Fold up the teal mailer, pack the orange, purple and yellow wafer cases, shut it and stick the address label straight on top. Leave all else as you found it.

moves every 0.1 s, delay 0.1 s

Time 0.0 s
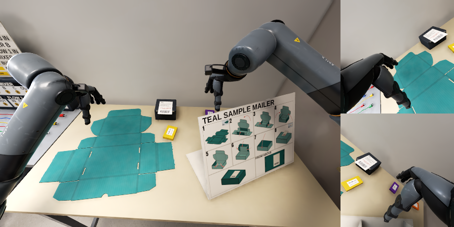C540 R542571356500600500498500600096t517487622i529606624m506607625r482607621e611556284 L427580348500600500502500400096t517513622i529394623m506393625r482393621e390592266 E499540

hold
E506510
E520533
E535558
E542569
E535556
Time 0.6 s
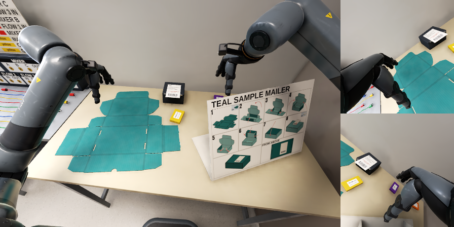C551 R556567353500600500510500600096t517487622i529606624m506607625r482607621e617552273 L441576358500600500490500400096t517513622i529394623m506393625r482393621e396588281 E506551

hold
hold
hold
hold
hold
hold
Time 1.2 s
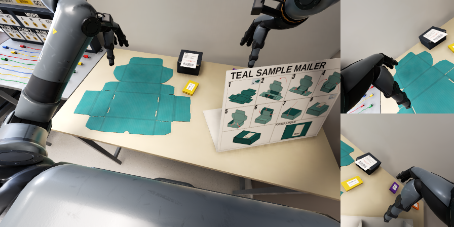C558 R565565350500600500517500599096t517487622i529606624m506607625r482607621e620550266 L451574364500600500483500401096t517513622i529394623m506393625r482393621e400585290 E510558

hold
R500498500 L500498500
R500492500e500492500 L500492500e500492500
R500484500e500484500 L500484500e500484499
R500477499e500478500 L500477499e500478500
R500474499e500477501 L500474499e500476502
R500474500e500477501 L500474500e500477502
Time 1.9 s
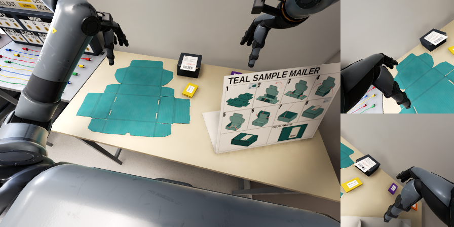C558 R565564350500600500517499599096t517487622i529606624m506607625r482607621e620548267 L451573364500600500483500401096t517513622i529394623m506393625r482393621e400584290 E510558

R500477500e500478501 L500477500e500478501
R500480500e500479500 L500480500e500480500
R500480500e500479500 L500480500e500480500
R500480500e500480500 L500480500e500480500
R500480500e500480500 L500480499e500480500
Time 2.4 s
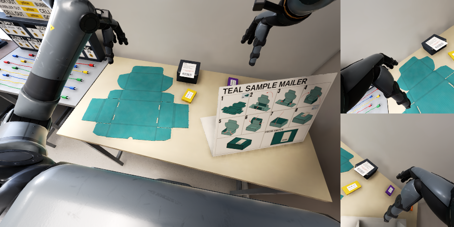C558 R565563350500600500517500599096t517487622i529606624m506607625r482607621e620548267 L451572364500600500483500401096t517513622i529394623m506393625r482393621e400583291 E510558

R500482500e500481500 L500481500e500481499
R500486500e501483498 L500486500e500483496
Re501490498 Le499491496
R500499499
L500500500
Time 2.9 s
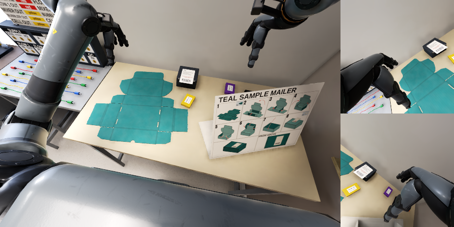C558 R565566350500600500517500599096t517487622i529606623m506607625r482607621e620550266 L451574364500600500483500401096t517513622i529394623m506393625r482393621e400586290 E510558

hold
hold
hold
B500500494
B500500483
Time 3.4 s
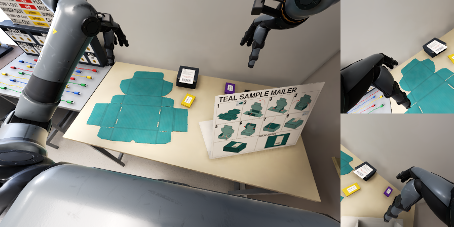C558 R565565350500600500517500599096t517487622i529606623m506607625r482607621e620549266 L451574364500600500483500401096t517513622i529394623m506393625r482393621e400585290 E510558

B500500468
L503500500 B500500455
R503500499 B500500444
R503500499 B500500436
L501499500 B500500429
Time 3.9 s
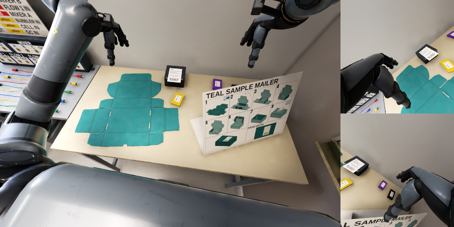C558 R565565350500600500517500599096t517487622i529606623m506607625r482607621e620549266 L451574364500600500483500401096t517513622i529394623m506393625r482393621e400585290 E510558

R501499499 B500500426
B500500424
B500500425
B500500428
B500500433
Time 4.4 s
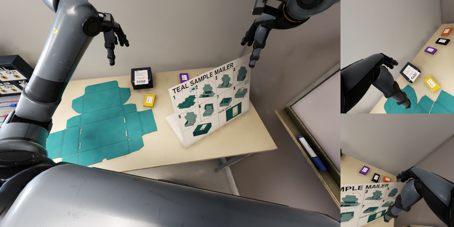C558 R566565350500600500517500599096t517487622i529606623m506607625r482607621e620549266 L451574364500600500483500401096t517513622i529394623m506393625r482393621e400585290 E510558

B500500442
R498500500 B500500452
B500500465
L498500499 B500500477
R498499500 B500500490
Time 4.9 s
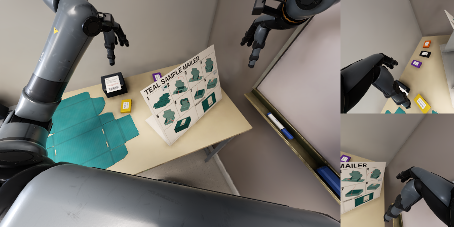C558 R565565350500600501517500599096t517487622i529606623m506607625r482607621e620549265 L451574364500600500483500401096t517513622i529394623m506393625r482393621e400585291 E510558

R497499500 L497500500
B500500499
L499500500 B500500497
B500500494
B500500492
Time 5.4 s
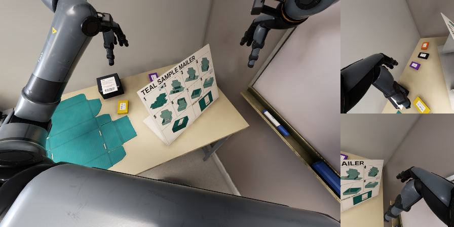C558 R565565350500600500517500599096t517487622i529606623m506607625r482607621e620549266 L451574364500600500483500401096t517513622i529394623m506393625r482393621e400585290 E510558

R501500500 B500500490
B500500489
B500500488
B500500487
B500500486
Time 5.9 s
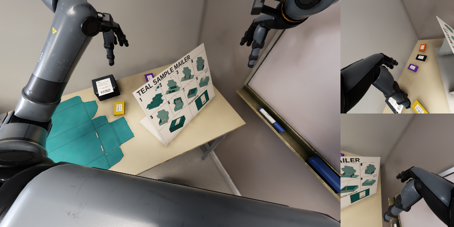C558 R565565350500600500517500599096t517487622i529606623m506607625r482607621e620549266 L451574364500600500483500401096t517513622i529394623m506393625r482393621e400585290 E510558

B500500485
B500500484
B500500483
B500500483
B500500483
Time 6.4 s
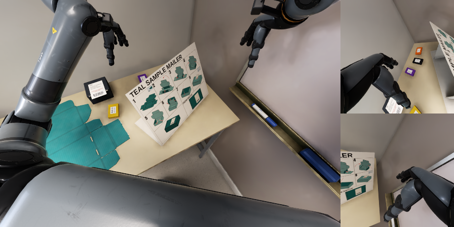C558 R565565350500600500517500599096t517487622i529606623m506607625r482607621e620549266 L451574364500600500483500401096t517513622i529394623m506393625r482393621e400585291 E510558

B500500482
B500500482
B500500482
B500500483
B500500484
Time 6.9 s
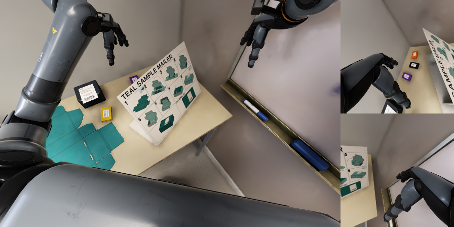C558 R565565350500600500517500599096t517487622i529606623m506607625r482607621e620549266 L451574364500600500483500401096t517513622i529394623m506393625r482393621e400585290 E510558

B500500484
B500500485
B500500486
B500500487
B500500488
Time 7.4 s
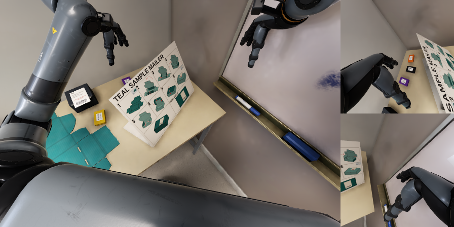C558 R565565350500600500517500599096t517487622i529606623m506607625r482607621e620549266 L451574364500600500483500401096t517513622i529394623m506393625r482393621e400585290 E510558

B500500489
B500500491
B500500493
B500500494
B500500496
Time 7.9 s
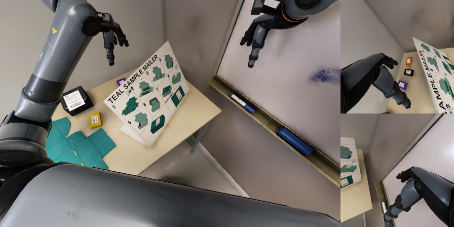C558 R565565350500600500517500599096t517487622i529606623m506607625r482607621e620549266 L451574364500600500483500401096t517513622i529394623m506393625r482393621e400585290 E510558

B500500497
hold
B500500499
B500500498
B500500496
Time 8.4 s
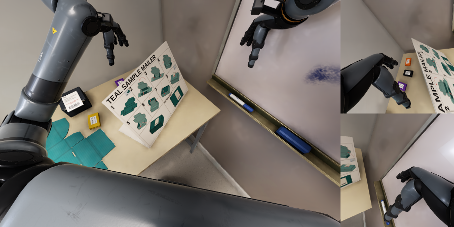C558 R565565350500600500517500599096t517487622i529606623m506607625r482607621e620549266 L451574364500600500483500401096t517513622i529394623m506393625r482393621e400585290 E510558

B500500494
B500500493
B500500492
B500500492
B500500492
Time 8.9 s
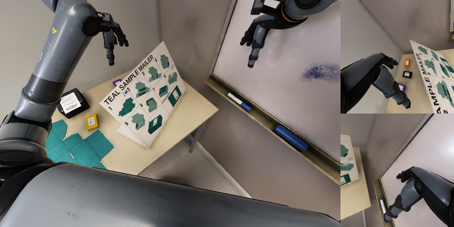C558 R565565350500600500517500599096t517487622i529606623m506607625r482607621e620549266 L451574364500600500483500401096t517513622i529394623m506393625r482393621e400585290 E510558

B500500492
B500500493
B500500494
B500500495
B500500496
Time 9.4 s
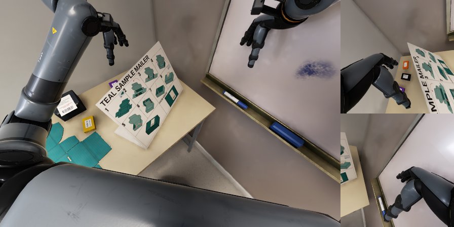C558 R565565350500600500517500599096t517487622i529606623m506607625r482607621e620549266 L451574364500600500483500401096t517513622i529394623m506393625r482393621e400585290 E510558

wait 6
Rr500501500
hold
hold
hold
hold
Rr500501499
hold
hold
hold
hold
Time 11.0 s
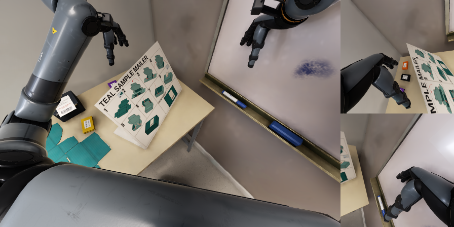C558 R565565350500600500517500599096t517487622i529606623m506607625r482607621e620549266 L451574364500600500483500401096t517513622i529394623m506393625r482393621e400585290 E510558

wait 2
B498500499
B491500498
Rr500501500 B481500496
B471500494
Rr500499501 B462500492
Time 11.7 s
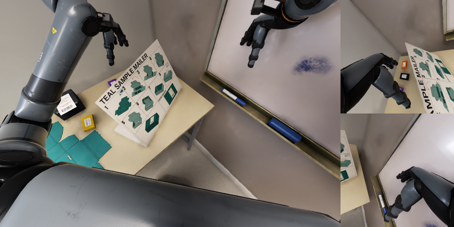C558 R565566350500600500517500599096t517487622i529606623m506607625r482608621e620549265 L451574364500600500483500401096t517513622i529394623m506393625r482393621e399585288 E510558

B454500490
Rr500499500 B446501488
B441501487
B436501487
B433501488
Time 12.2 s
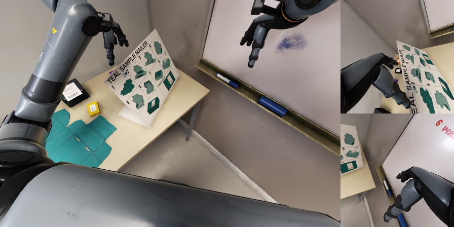C558 R565565350500600500517500599096t517487622i529606623m506607625r482607621e620549270 L451574364500600500483500401096t517513622i529394623m506393625r482393621e400585293 E510558

B432501487
B432501487
B433501487
B436501487
B441501489
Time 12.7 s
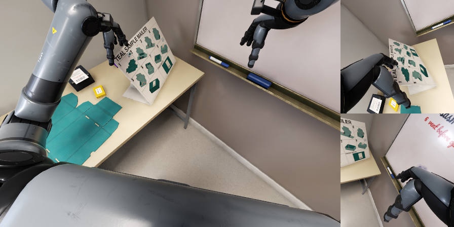C558 R565565350500600501517499599096t517487622i529606623m506607625r482607621e620549271 L451573364500600501483500401096t517513622i529394623m506393625r482393621e400585293 E510558

B448500490
B455500492
B463500493
B472500493
B481500496
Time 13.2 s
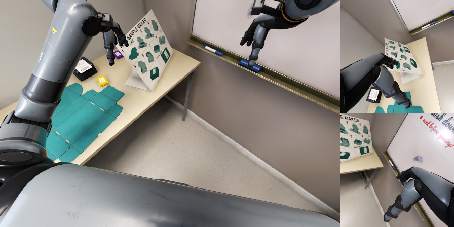C558 R565565350500600501517499599096t517487622i529606623m506607625r482607621e620550267 L451573364500600501483501401096t517513622i529394623m506393625r482393621e400585291 E510558

hold
B498500503
B500500511
B499500522
R498499499 B499500533
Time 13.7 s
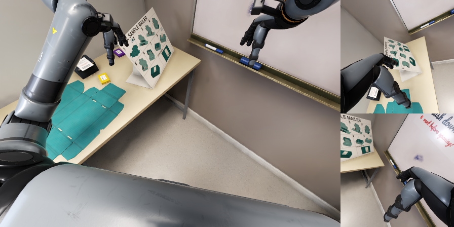C558 R565565350500600500517500599096t517487622i529606623m506607625r482607621e619549266 L451574364500600500483500401096t517513622i529394623m506393625r482393621e399585289 E510558

L497499497 B498500541
B498500549
B498500556
B498500562
R499500501 L499500500 B497500568
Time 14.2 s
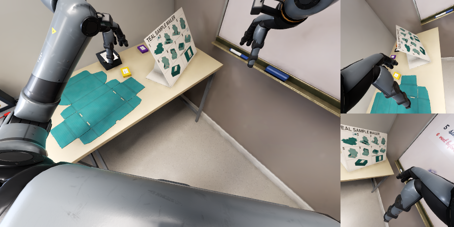C558 R565565350500600500517500599096t517487622i529606623m506607625r482607621e621549264 L451574364500600500483500401096t517513622i529394623m506393625r482393621e401585292 E510558

B497500573
B496500577
B496500580
B496500582
B497500583
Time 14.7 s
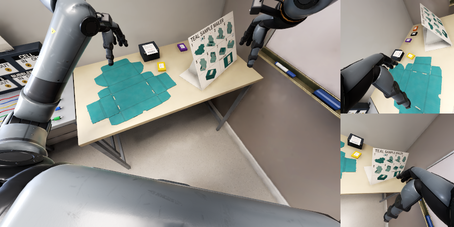C558 R565565350500600500517500599096t517487622i529606623m506607625r482607621e621549263 L450574364500600500483500401096t517513622i529394623m506393625r482393621e402585293 E510558

B497500582
B496500580
B496500576
B497500572
B497500567
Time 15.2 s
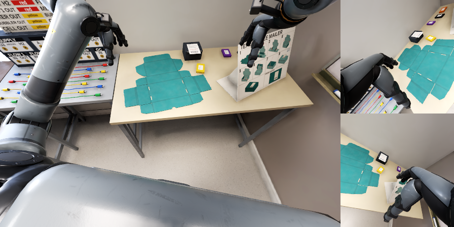C558 R565565350500600500517500599096t517487622i529606623m506607625r482607621e621549264 L450574364500600500483500401096t517513622i529394623m506393625r482393621e402585292 E510558

B497500561
B498500554
R501500499 B498500546
L501500500 B498500537
B498500528
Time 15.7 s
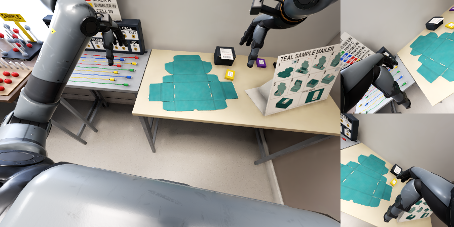C558 R565565350500600500517500599096t517487622i529606623m506607625r482607621e621549265 L450574364500600500483500401096t517513622i529394623m506393625r482393621e401585291 E510558

R502500499 L502499500 B499500519
B500500510
R502500500 L502500500
hold
hold
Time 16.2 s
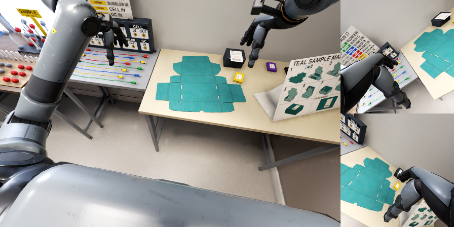C558 R565565350500600500517500599096t517487622i529606623m506607625r482607621e620549266 L451574364500600500483500401096t517513622i529394623m506393625r482393621e400585290 E510558

hold
hold
hold
hold
L508518496500503500500
L516536492500506500500
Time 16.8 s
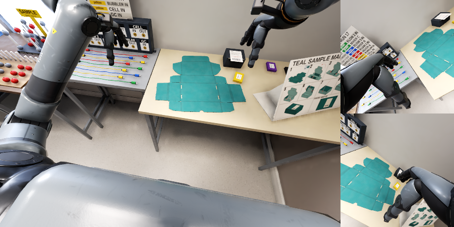C558 R565565350500600500517500599096t517487622i529606623m506607625r482607621e620549266 L451574364500600501483501401096t517513622i529394623m506393625r482393621e400587288 E510558

L519544490500507500500
L520544490500507500500
L519544490500507500500
L519543490500507499500
L520543490500507499500
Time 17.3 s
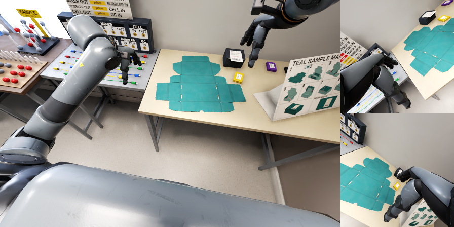C558 R565565350500600500517500599096t517487622i529606623m506607625r482607621e620549266 L462598359500600500470500405096t517513622i529394623m506393625r482393621e400596277 E510558

L519543490500507500500
L519543491500508500500
L518540491500507499500
L511525494500504500500
L504508498
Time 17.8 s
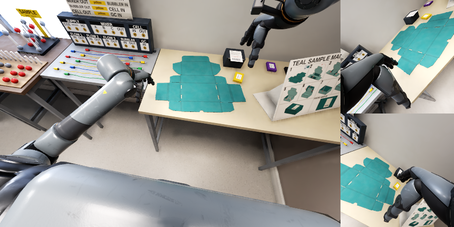C558 R565565350500600500517500599096t517487622i529606623m506607625r482607621e620549266 L471621354500600500458500409096t517513622i529394623m506393625r482393621e401601270 E510558

hold
hold
hold
R498501500500500501500
R493502499500500504500
R487504499500500509500e501502498
